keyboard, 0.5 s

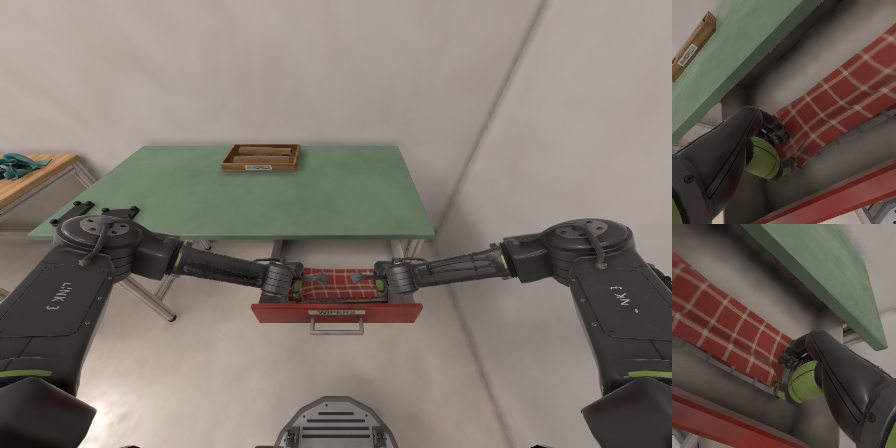R 136 648 360, -1 100 -8, 1 8 100, 28, tips 15 25 124, 21 68 126, 4 68 125, -13 69 122, -28 71 109. L -119 649 356, 0 100 -9, 0 -9 -100, 28, tips 15 -25 124, 21 -68 125, 4 -69 125, -12 -69 122, -27 -71 109. Base. Head 0 45. Camera 1418, 0 71 70, 100 0 0

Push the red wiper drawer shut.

R> r14 w1 L> r14 x1
